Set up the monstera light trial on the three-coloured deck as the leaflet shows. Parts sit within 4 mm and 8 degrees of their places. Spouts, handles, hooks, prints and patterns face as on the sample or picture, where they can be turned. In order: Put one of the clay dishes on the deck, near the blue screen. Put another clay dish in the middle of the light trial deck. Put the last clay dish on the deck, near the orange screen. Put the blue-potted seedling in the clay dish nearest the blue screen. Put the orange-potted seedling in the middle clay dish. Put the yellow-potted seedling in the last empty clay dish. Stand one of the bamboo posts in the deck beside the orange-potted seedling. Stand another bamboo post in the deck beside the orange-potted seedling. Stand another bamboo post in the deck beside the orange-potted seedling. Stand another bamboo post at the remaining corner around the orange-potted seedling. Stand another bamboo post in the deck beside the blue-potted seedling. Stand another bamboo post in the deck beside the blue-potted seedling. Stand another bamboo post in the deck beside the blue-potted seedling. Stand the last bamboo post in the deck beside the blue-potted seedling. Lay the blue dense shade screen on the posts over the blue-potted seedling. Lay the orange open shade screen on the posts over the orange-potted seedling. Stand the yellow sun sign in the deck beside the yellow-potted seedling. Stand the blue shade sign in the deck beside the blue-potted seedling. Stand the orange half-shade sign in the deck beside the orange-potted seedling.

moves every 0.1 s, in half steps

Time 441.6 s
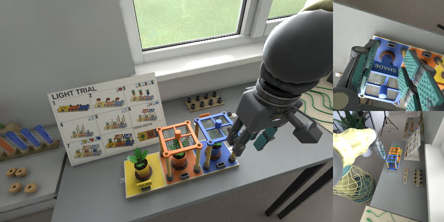C541 R540579309498599513403501478043e638477355

R479602509e451556516
R485602522e466560518
R489582524501498502500e478550514
R495554518e489534509
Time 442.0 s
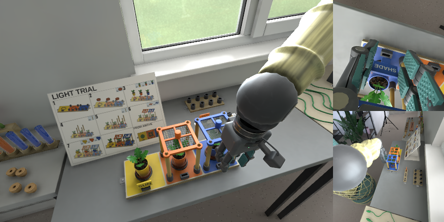C541 R536602312497599513403500477043e629489358

R498530511
R501512504
hold
hold
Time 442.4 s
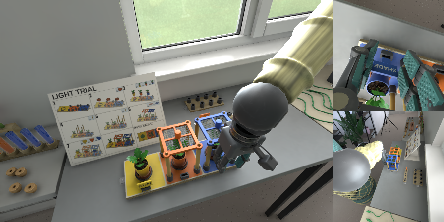C541 R536606313497599513403500476043e629491359

R500506500
R500514500502500499500
R500516500
R499512498
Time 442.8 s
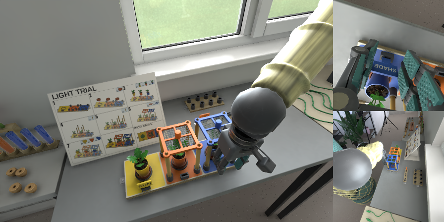C541 R536609313497599514403501476043e627492359

R499508498
hold
hold
hold
R502506499
